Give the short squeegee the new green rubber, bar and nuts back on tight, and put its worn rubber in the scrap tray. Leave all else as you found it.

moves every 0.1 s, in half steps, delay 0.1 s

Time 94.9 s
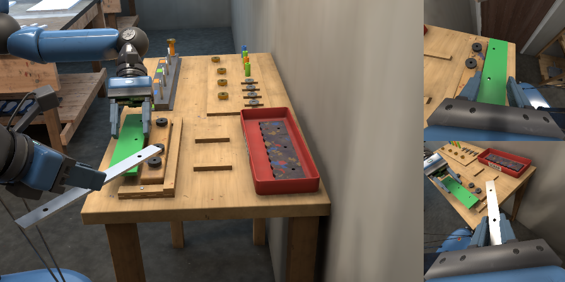C529 R444593390548564560578500437025e347561394 L445611457501565424400500498056e365565509

L500508500
L500508500
hold
hold
hold
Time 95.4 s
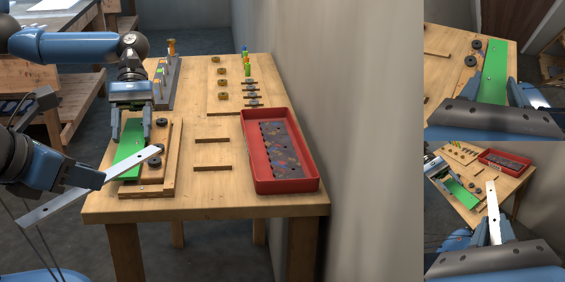C529 R444593390548564560578500437025e347561394 L445613457501565424400500498056e365565508

R500498500 L498498500500500500512
hold
hold
hold
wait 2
R499500510500496500500 L500492502
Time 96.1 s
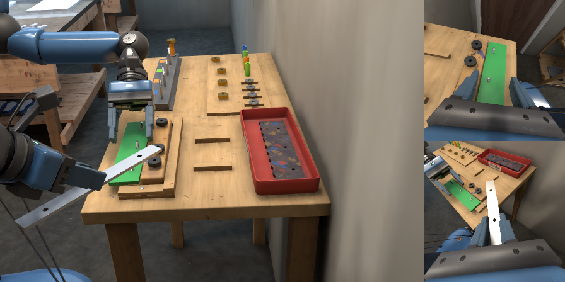C529 R444593390548564560578500437025e347561394 L445613457501565424400500498068e365565508

R498502526500488500500 L500476502
R497504550500478500500 L503464514511488509472
R497506578500466500500 L508458539532466523500
R497508596500458498500 L512460563549446531500
R494510604500454498500 L517468582559434534500
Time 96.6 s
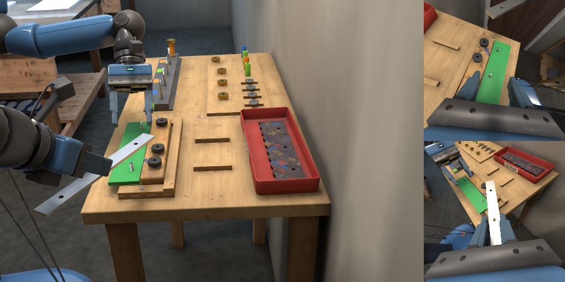C529 R444594403534565568589500455025e350561395 L446605463506577436403491480054e364565509

R494512604500454500500 L525480597561426532500
R497512602500454500500 L532492609560422524500
R496514592500462500500 L529498599553432513500
R497520580500472500500 L521498572539452508500
R496524568502482500500 L512498543524472504500
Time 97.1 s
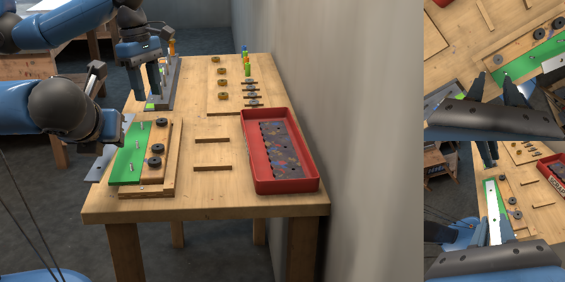C529 R443598431505565576600500494025e360557400 L453601489511599490439499421040e370565507

R497524556502490500500 L504500518510488501500
R496524544500496500500 L500500504
R497522534
R498516522
R501506508500500500500
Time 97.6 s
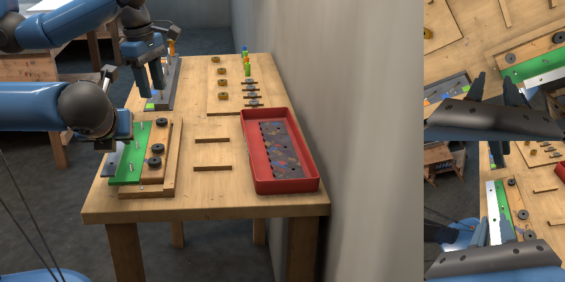C529 R442605444499564577600500502025e364556405 L454601492511599498446504416040e372564507

hold
R500498500
hold
hold
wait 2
R509500515
